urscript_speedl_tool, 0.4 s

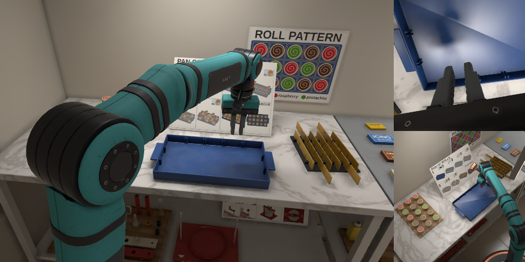R 141 467 775, -1 100 0, -100 -1 3, 16. Base. Camera 599, 1 52 85, 100 -2 0

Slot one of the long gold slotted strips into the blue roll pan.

speedl(in_tool([-0.054, -0.232, 0.023, 0.00, 0.00, 0.00]), a=5)
rq_move(218)
set_base([0.000, 0.000, 0.000])
